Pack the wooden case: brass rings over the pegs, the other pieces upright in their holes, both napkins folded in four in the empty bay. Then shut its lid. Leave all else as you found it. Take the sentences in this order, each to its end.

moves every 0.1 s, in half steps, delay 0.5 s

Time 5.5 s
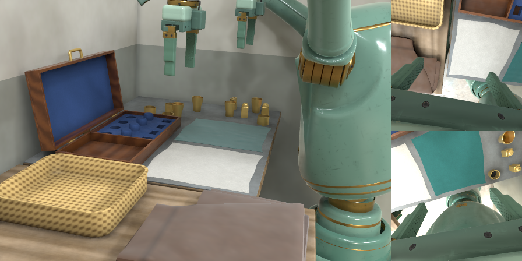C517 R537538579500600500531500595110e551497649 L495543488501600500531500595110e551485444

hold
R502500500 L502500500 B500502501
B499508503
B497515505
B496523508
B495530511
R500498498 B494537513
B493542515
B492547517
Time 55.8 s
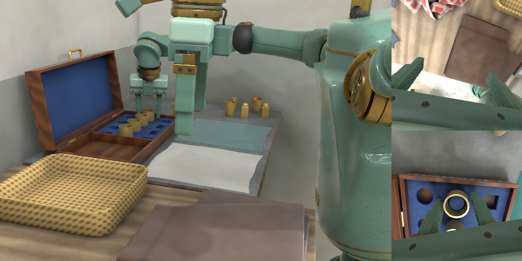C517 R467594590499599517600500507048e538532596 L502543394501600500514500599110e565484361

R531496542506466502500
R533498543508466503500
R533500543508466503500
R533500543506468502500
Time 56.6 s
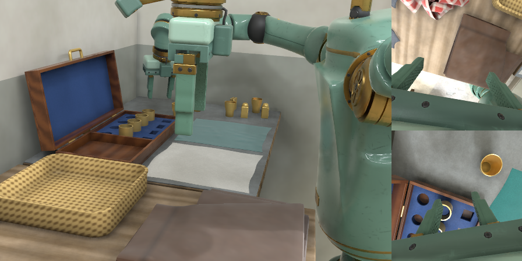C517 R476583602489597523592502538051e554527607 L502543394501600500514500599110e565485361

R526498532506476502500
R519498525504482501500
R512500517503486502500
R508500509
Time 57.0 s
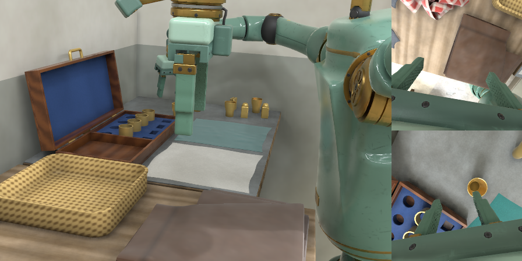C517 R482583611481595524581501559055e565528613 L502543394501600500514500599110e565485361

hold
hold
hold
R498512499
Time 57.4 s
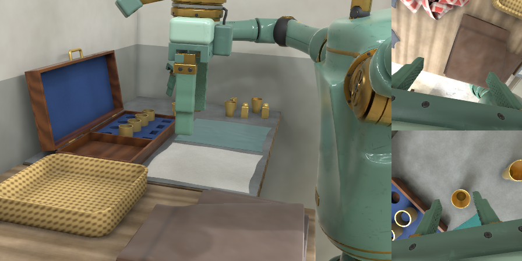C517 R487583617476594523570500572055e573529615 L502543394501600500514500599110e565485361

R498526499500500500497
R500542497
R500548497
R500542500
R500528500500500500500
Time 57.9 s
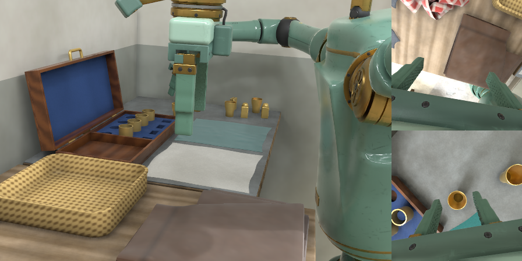C517 R488583617474594524568500573055e573530616 L502543394501600500514500599110e565484361

R501514498
hold
hold
hold
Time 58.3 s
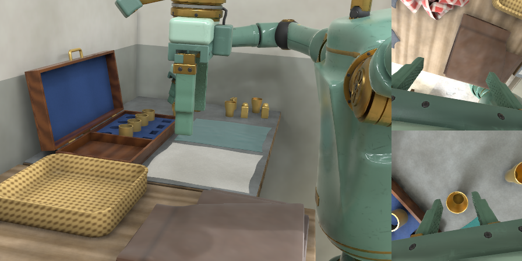C517 R487592617475594524568500573052e572532615 L502543394501600500514500599110e565485361

R502500501500500500495
hold
R500498500500500500495
R500498500
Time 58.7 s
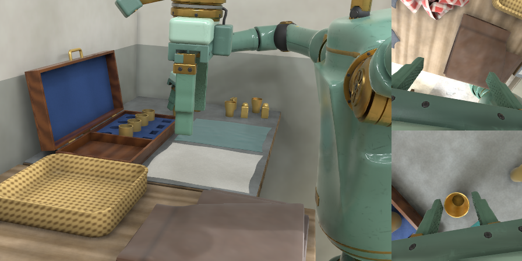C517 R487595617475594524568500573052e572533615 L502543394501600500514500599110e565484361

R500498500500500500495
hold
R503500500500500500495
hold
hold
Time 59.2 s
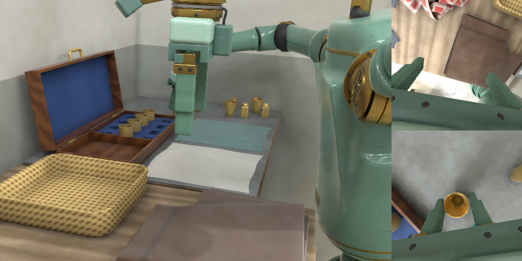C517 R487595617475594524568500573042e572533615 L502543394501600500514500599110e565484361

R500500500
hold
hold
R500482500
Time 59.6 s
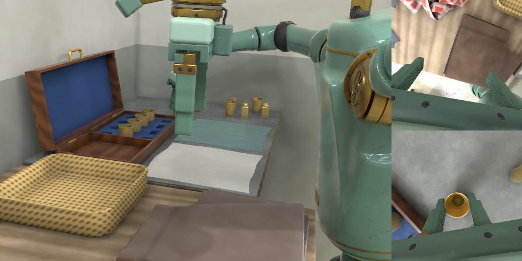C517 R487595617475594524568500573039e572533615 L502543394501600500514500599110e565484361

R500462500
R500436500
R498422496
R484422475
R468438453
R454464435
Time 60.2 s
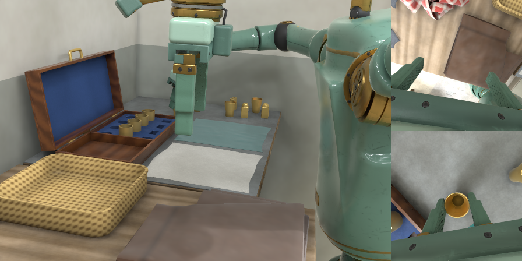C517 R487591617475594524568500573039e572532615 L502543394501600500514500599110e565485361

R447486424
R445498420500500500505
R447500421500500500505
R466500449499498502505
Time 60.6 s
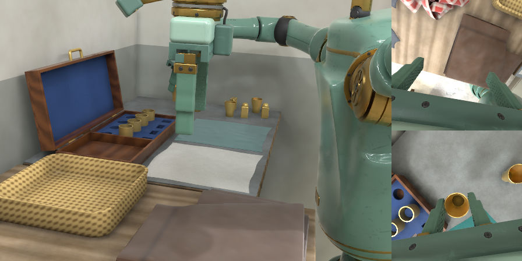C517 R484577612475594524568500573039e569527614 L502543394501600500514500599110e565484361

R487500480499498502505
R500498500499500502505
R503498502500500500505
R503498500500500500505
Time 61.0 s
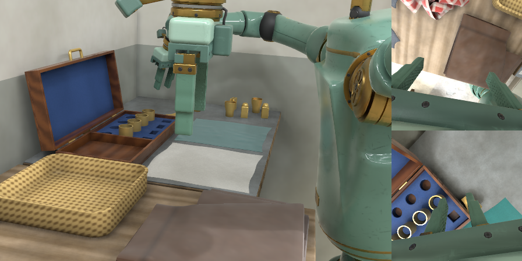C517 R473575597476594524569499573029e555525608 L502543394501600500514500599110e565484361

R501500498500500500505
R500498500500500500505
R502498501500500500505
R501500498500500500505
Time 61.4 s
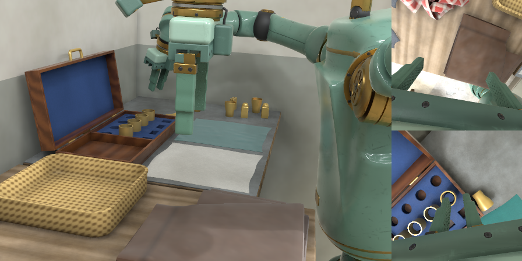C517 R471575594475594523568500573019e553525607 L502543394501600500514500599110e565484361

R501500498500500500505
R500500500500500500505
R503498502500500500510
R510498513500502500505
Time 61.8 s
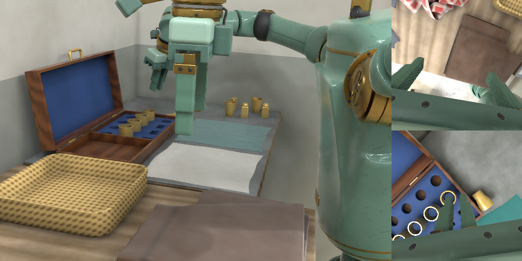C517 R471575594475594523568500573009e553525607 L502543394501600500514500599110e565484361

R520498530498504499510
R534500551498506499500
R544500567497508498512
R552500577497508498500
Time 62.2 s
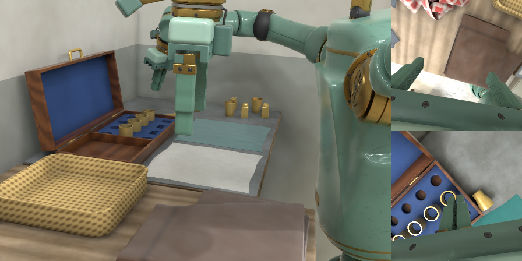C517 R471575594475594523568500573005e553525607 L502543394501600500514500599110e565484361

R554500581497508498511
R552500583497510498500
R552498583496510495511
R553500581496510495500
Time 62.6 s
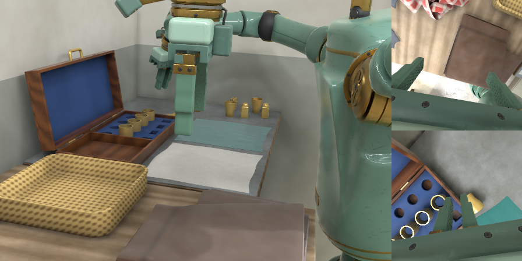C517 R477575603477595523571500570026e560525610 L502543394501600500514500599110e565485361

R555502583498510496508
R553508581497510498500
R550518576497508498500
R543542566
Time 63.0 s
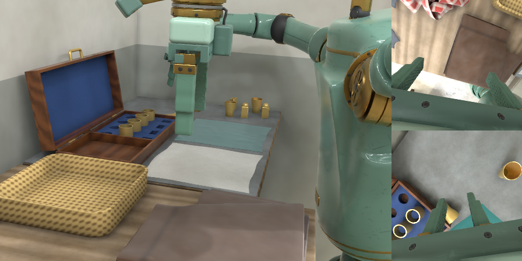C517 R488575621480596522575501566048e571527615 L502543394501600500514500599110e565485361

R535562552501502498500
R524572534
R512568514
R503554502
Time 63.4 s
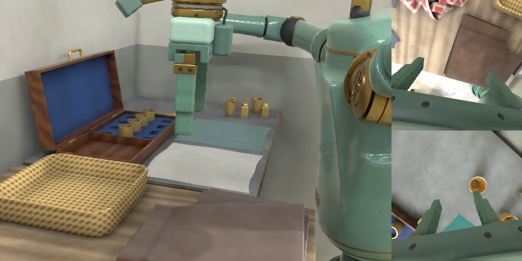C517 R499577637484597520579501561056e580530617 L502543394501600500514500599110e565485361

R500538500
R500520500
hold
hold
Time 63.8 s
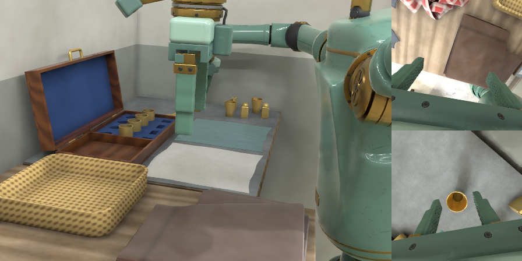C517 R504591645485597520580500560056e583533618 L502543394501600500514500599110e565485361

hold
R501500498500500500497
hold
hold
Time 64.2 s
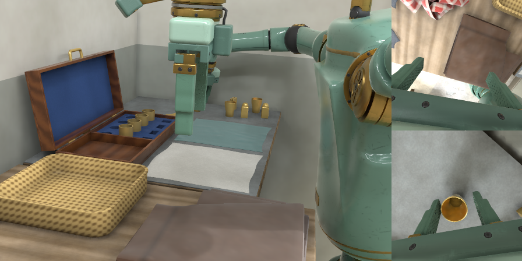C517 R504597645485597520580500560056e583534618 L502543394501600500514500599110e565484361

R502498501500500500497
hold
R500498500500500500497
hold
R500500500500500500497
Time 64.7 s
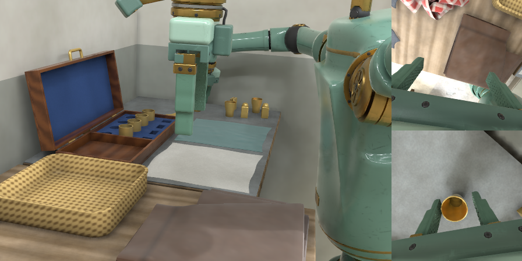C517 R504597645485597520580500560053e583534618 L502543394501600500514500599110e565484361

hold
R502498501500500500497
hold
R501498498502500501497
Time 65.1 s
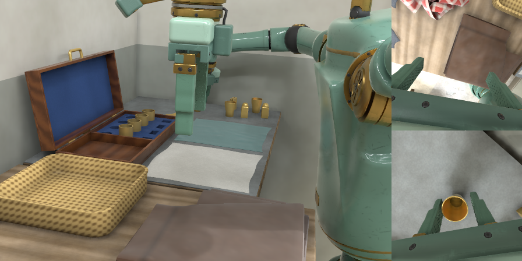C517 R504597645485597520580500560047e583534618 L502543394501600500514500599110e565484361

R501500498
R501500498500500500497
hold
R500500500
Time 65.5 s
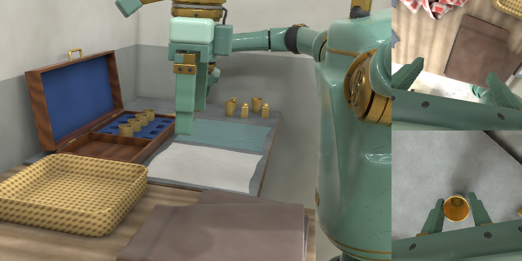C517 R504597645485597520580500560041e583534618 L502543394501600500514500599110e565484361

hold
hold
R500498500
R500494500
R500492500
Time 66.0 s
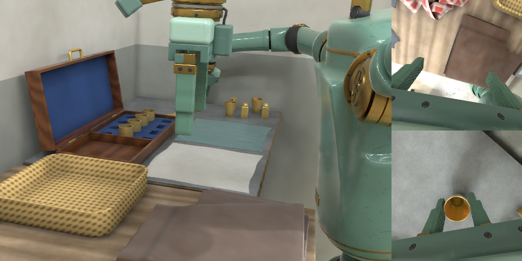C517 R504597645485597521580500560038e583534618 L502543394501600500514500599110e565484361

R501490498
R501492498
R502492501
hold
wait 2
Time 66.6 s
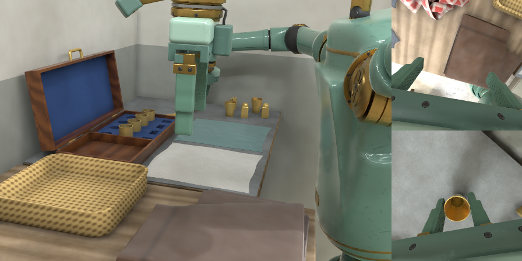C517 R504596645485597521580500560038e583534618 L502543394501600500514500599110e565484361

R500486500
R500470500
R500454497
R498444496
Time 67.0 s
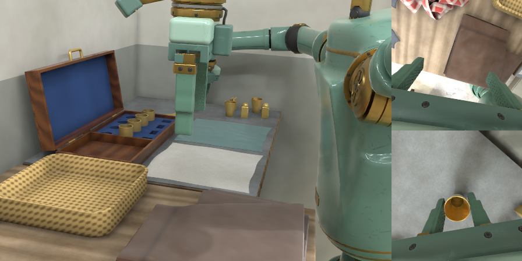C517 R504595645485597521580500560038e583534618 L502543394501600500514500599110e565484361

R489442484
R480448470500498500500
R470466454500496500500
R465484448501496498500
R461494442501496498500e468486493
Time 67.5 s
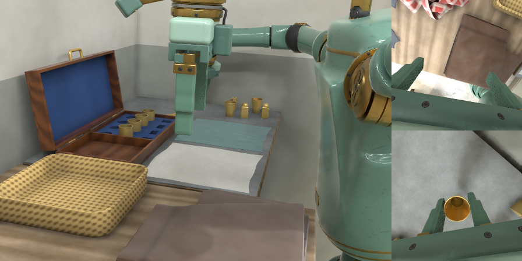C517 R504588645485597521580500560038e583533618 L502543394501600500514500599110e565484361

R461498442500496500500e466482492
R462498441500494500500e465488490
R462498441
R461498442500496500500
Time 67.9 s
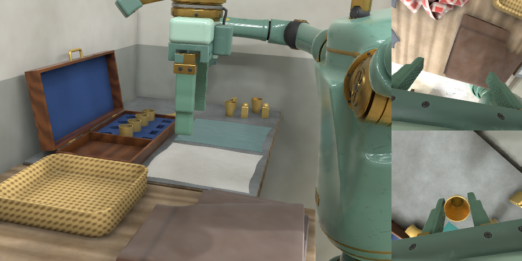C517 R499579638484597521579500561038e579530617 L502543394501600500514500599110e565484361

R461498442500496500500
R463498444500494500500
R464496445
R463496444500496500500
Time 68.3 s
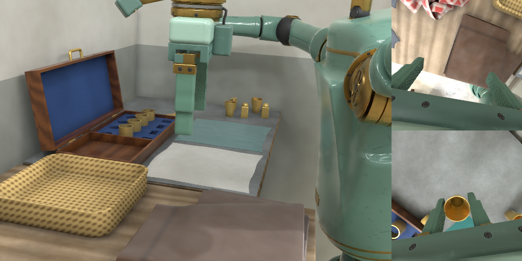C517 R491579626484597521577499564038e571528615 L502543394501600500514500599110e565484361

R461498442500496500500
R461498442500494500500
R464498442500494500500
R464496442
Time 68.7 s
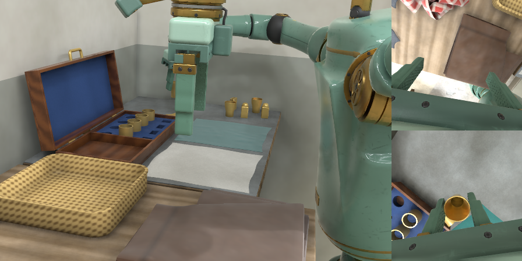C517 R483579614484597521575498566038e563527612 L502543394501600500514500599110e565484361

R461496442500496500500
R461498442500496500500
R462498441500494500500
R462496441500494500500
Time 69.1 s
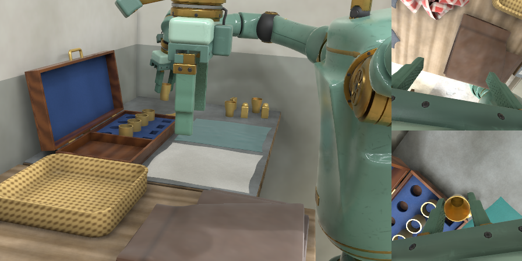C517 R475579602484597520573498569038e554526607 L502543394501600500514500599110e565484361

R461496442500496500500
R461498442500496500500
R463498444501496498500
R463498444501496498500
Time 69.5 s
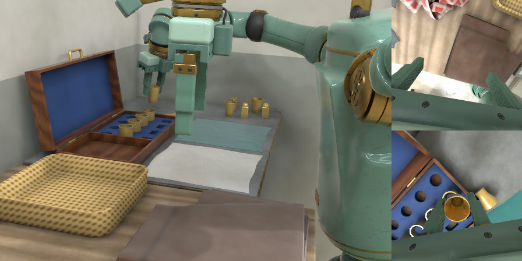C517 R467578590484597520571497571038e544525600 L502543394501600500514500599110e565484361

R464498445502496501500
R464496445502494501500
R463496444
R464500442500496500500
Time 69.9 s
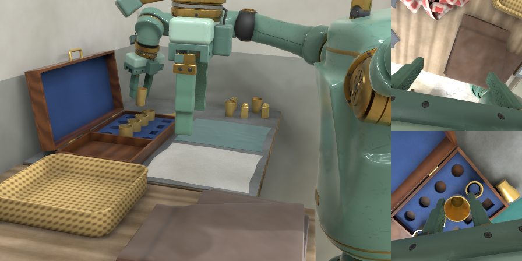C517 R458578578484597519568497573038e535524591 L502543394501600500514500599110e565484361

R465506440
R468512443
R471520445
R479530459
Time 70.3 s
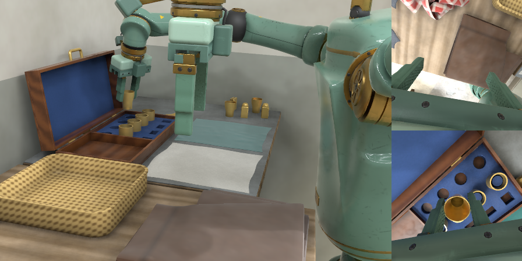C517 R451578567484597520566496575038e526524580 L502543394501600500514500599110e565484361

R487536475
R496534489499498502500
R500524497
R502512501
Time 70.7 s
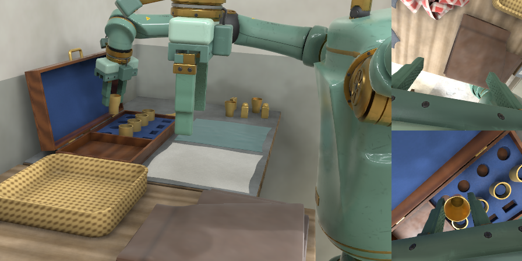C517 R443580555484597519565495576038e520526567 L502543394501600500514500599110e565484361

hold
hold
hold
R503500500
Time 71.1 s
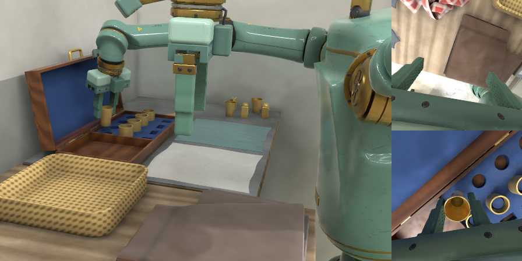C517 R441587550484597519564496576038e518531564 L502543394501600500514500599110e565484361

R503504500
R504508501
R504510501
R503508500
R503508500
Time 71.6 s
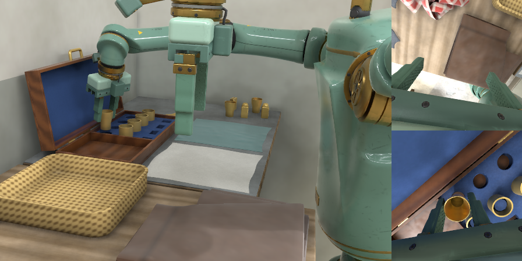C517 R441588550483597519564496577038e518531564 L502543394501600500514500599110e565484361

R501508498
R503508500
R501508498
R500508500
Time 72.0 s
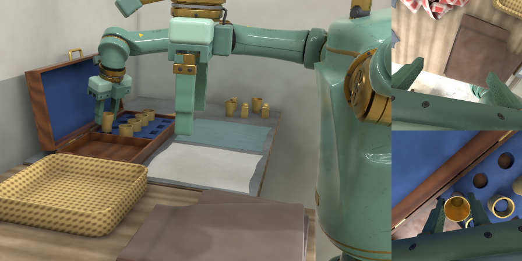C517 R441590550483597519564496577038e519532565 L502543394501600500514500599110e565484361

R501510498
R503508500
R503506500
hold
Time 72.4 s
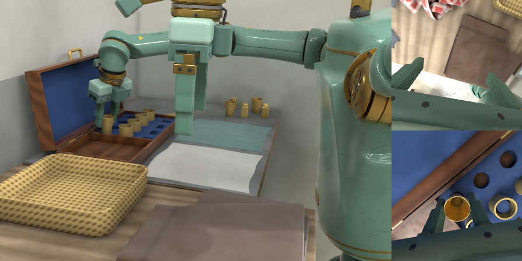C517 R442592550483597519564496576038e519533565 L502543394501600500514500599110e565484361

hold
hold
R503500500500500500509
hold
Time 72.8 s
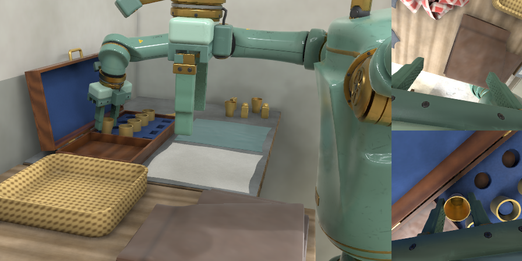C517 R441594550483597519564496577038e519534565 L502543394501600500514500599110e565484361

hold
R500498500
hold
hold
hold
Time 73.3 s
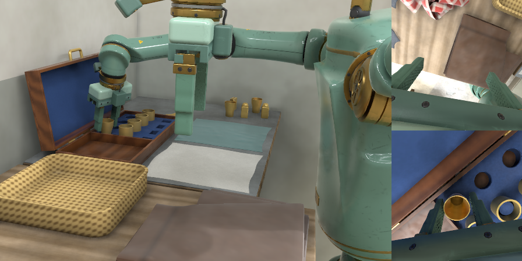C517 R442595550483597519564496577047e519534565 L502543394501600500514500599110e565484361

R503482500
R504462501
R510438503
R517430508500502500503
R524446521498514499500
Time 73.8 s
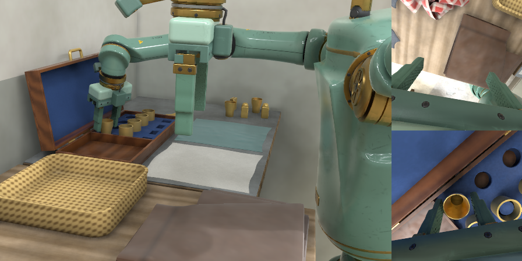C517 R442594550483597519564496577047e519534565 L502543394501600500514500599110e565484361

R530472530495526496500
R535490540494532495500
R539496545494532495503
R542500547492532497500
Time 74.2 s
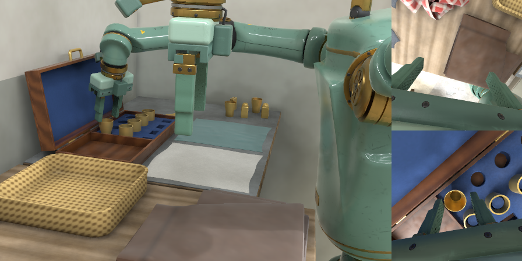C517 R443584550483597519565496576049e520528568 L502543394501600500514500599110e565484361

R542500547492534497500e526506548
R540500546494534495500e527508544
R540502546494532495504
R540502546494532495500
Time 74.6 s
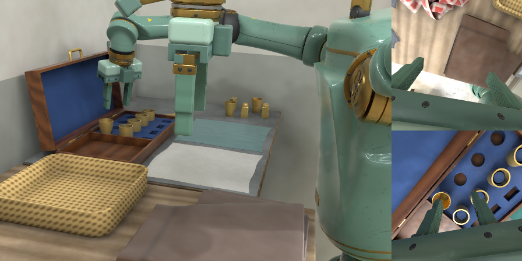C517 R450580558489598518579497562053e524525575 L502543394501600500514500599110e565484361

R540500546492532497500
R540500546492532497500
R540500546494532495505
R540500546494534495500
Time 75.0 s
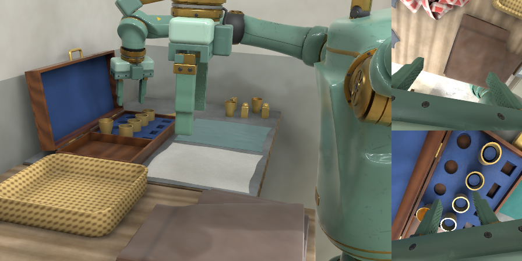C517 R458581568495599515591498542057e529526585 L502543394501600500514500599110e565485361

R539500545492534497500
R539500545492532497500
R539500545494532495504
R539500545494532495500
